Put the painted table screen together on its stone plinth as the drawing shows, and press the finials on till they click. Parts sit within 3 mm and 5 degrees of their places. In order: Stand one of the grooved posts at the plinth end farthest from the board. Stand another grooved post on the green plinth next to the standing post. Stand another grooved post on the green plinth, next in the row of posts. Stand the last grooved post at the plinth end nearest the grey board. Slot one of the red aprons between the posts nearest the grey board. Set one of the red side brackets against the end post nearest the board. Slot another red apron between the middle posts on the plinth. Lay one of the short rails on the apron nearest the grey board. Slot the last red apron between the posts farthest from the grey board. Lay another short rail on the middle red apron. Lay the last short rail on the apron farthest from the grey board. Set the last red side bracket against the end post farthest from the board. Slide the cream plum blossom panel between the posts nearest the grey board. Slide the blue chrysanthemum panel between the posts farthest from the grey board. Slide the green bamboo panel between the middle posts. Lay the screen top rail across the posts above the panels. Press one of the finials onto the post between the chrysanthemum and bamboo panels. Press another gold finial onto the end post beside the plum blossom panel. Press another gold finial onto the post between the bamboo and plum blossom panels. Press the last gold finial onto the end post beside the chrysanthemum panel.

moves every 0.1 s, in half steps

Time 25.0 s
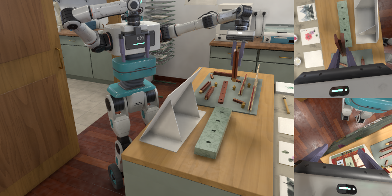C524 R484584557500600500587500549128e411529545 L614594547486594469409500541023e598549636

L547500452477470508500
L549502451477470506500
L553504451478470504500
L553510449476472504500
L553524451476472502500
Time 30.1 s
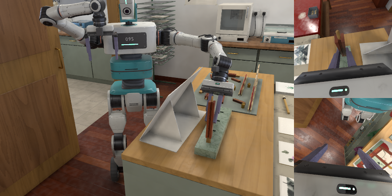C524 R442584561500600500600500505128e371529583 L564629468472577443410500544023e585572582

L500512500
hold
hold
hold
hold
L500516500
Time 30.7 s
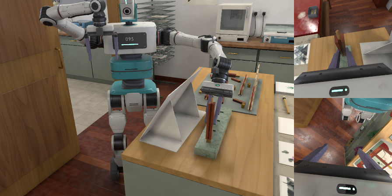C524 R442584561500600500600500505128e371529583 L564631468472577443410500544023e585573582

L500532500500498500517
L500528500
L500514500
hold
hold
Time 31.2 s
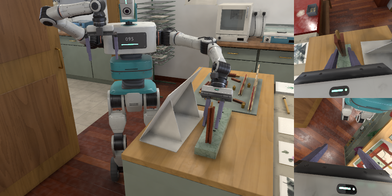C524 R442584561500600500600500505128e371529583 L564636468472577442410500543040e584575582

L500502500
hold
hold
hold
hold
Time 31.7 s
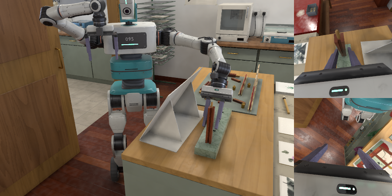C524 R442584561500600500600500505128e371529583 L564636468472577442410500543040e584575582

L512470523
L523442547502500500506
L540438560504500498500
L552456564511502495500
L568496565519502492500
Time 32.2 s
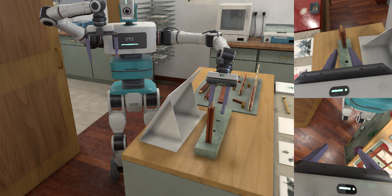C524 R442584561500600500600500505128e371529583 L574624482474581447410500544046e594569592

L576534566525500490500
L575548574525500488500
L572546582523500488500
L564540587519500490500
L559536592517500492500e529498551
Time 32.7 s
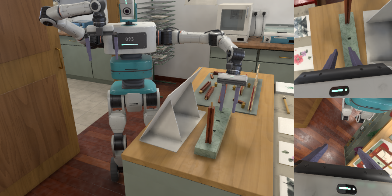C524 R442584561500600500600500505128e371529583 L594636504483592465410500543046e600569601

L555534596517500494500e528498557
L551532596515500495500e526500561
L549530597513502495500e525506567
L546528601513502493500
L540524604515500493500
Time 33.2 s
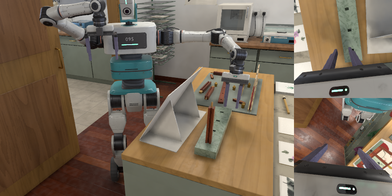C524 R442584561500600500600500505128e371529583 L608644532489597477410500544046e608570620

L534522606517500494500
L525520609519500492500
L519516612523500490500
L509512615525500488500
L500510617527500487500
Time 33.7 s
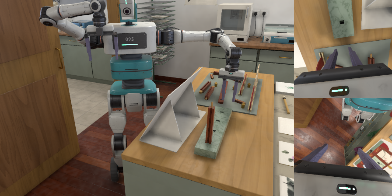C524 R442584561500600500600500505128e371529583 L613649563498600496410500544046e610572638

L494508618532500485500
L488504615534500485500
L480498615536500483500
L475496612536500483500
L469492607536500483500e496504516
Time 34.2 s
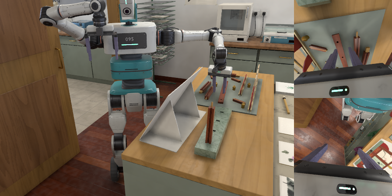C524 R442584561500600500600500505128e371529583 L608649594514596526410501544046e609573649

L468490599536500485500e497504508
L470490581529500487500e500500502
L476492560523500490500e500498496
L484496539517500494500e501500490
L490498521512500497500e501502490
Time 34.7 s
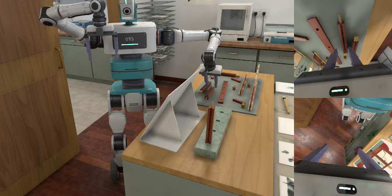C524 R442584561500600500600500505128e371529583 L602647612523586546411500545046e609574651

L495498512506500499500
L498498504
L498500502
hold
hold
L498524500
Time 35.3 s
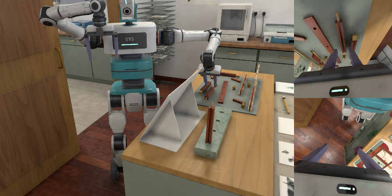C524 R442584561500600500600500505128e371529583 L601646613524585547410500544046e609574650

L494548499
L496554500500498500500
L498548500500498500460
L500530500500500500460
L500514500498500500460
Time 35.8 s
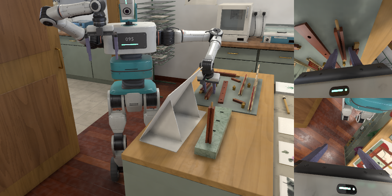C524 R442584561500600500600500505128e371529583 L600658613523584548410500544044e610574645

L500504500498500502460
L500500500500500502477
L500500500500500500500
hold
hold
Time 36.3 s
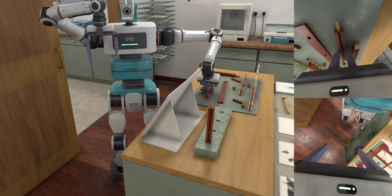C524 R442584561500600500600500505128e371529583 L600659613523585548410500544023e610574646

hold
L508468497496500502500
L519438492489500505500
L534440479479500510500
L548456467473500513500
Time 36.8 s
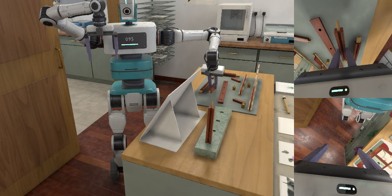C524 R442584561500600500600500505128e371529583 L606648609518591537410500544023e608574655

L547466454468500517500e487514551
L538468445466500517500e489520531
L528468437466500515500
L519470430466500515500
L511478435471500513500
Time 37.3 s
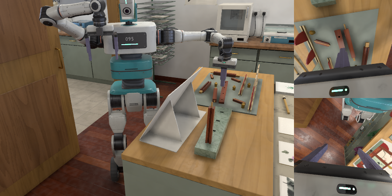C524 R442584561500600500600500505128e371529583 L614639593503600507410499544000e606577663

L504488464
hold
hold
L498502504500498500540
L484510519498492500500
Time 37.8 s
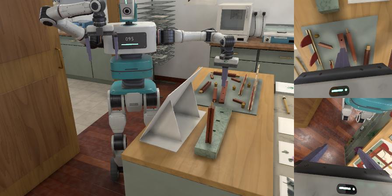C524 R442584561500600500600500505128e371529583 L614639591501600503410500543000e606577663

L470520535498486502500
L468528543496482502500
L470534541496482500500
L477544532498486500500e480512538
L484552520500492502500
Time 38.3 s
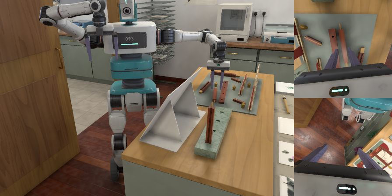C524 R442584561500600500600500505128e371529583 L606649601500600500404500529040e601579675

L491552507
L498546504500500500460
L500528500
L500512500
hold
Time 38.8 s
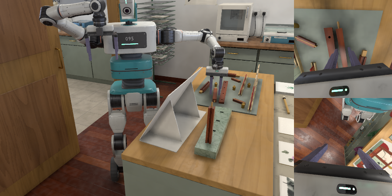C524 R442584561500600500600500505128e371529583 L605657601500600500404500529032e601579676

hold
hold
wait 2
L498466498500496504500e498508502
L494436497501492508500e500506498
L486444497504486517500e507500487
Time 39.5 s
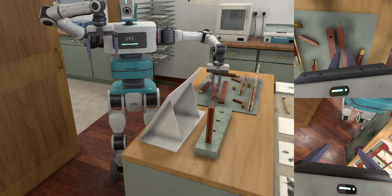C524 R442584561500600500600500505128e371529583 L605652601498600500404498527023e600580676

L479464494506478525500e510502477
L479474490505476529500
L479480490503476528500
L477486490503476528500
L477490490501476528500
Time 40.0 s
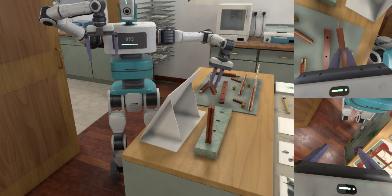C524 R442584561500600500600500505128e371529583 L599643599471596501404471504023e603580672

L479496488499476528500
L479500488497476528500
L479504488497476528500e495514506
L481508486495474528500e493518509
L481512486493474527500e491518513
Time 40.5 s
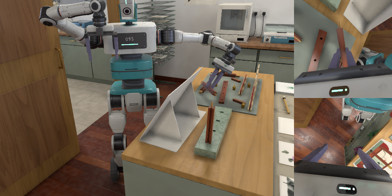C524 R442584561500600500600500505128e371529583 L593643595447584489417446483023e602583673

L481516486493476527500
L481520484491476527500
L481524484489476525500
L483528484487476525500
L485530486490478523500e482532516
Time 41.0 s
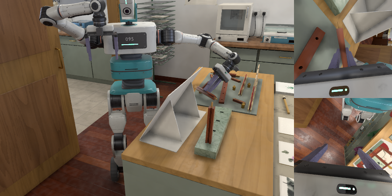C524 R442584561500600500600500505128e371529583 L588649591433567468439425472023e598588677

L489524489492484517500
L493516491493488509500
L496510496495494506500
L498506500498496504500
hold
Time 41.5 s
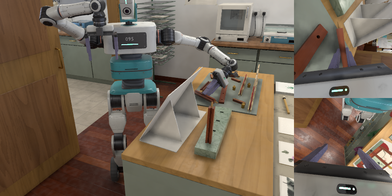C524 R442584561500600500600500505128e371529583 L586654589430558458450418471023e596593679

hold
L500500500
hold
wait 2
L500506500
L500510500
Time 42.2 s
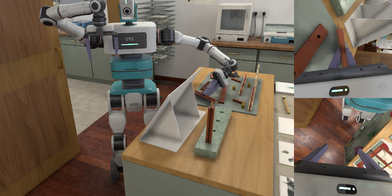C524 R442584561500600500600500505128e371529583 L586654589430558457450418471023e596593679

L500510500
L500508500500500500510
L500504500500500500507
hold
hold
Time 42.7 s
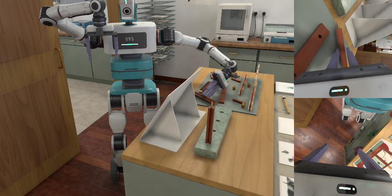C524 R442584561500600500600500505128e371529583 L586656589430557457451418471032e596593678

hold
hold
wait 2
L504500502
L508496505
L511492507
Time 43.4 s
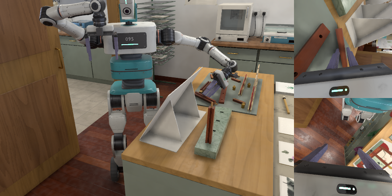C524 R442584561500600500600500505128e371529583 L587656589430557457451418471030e596593678

L513488509
L519484512
L525482515502500500516
L516488504513500493500
L503494492523502488500e516478483
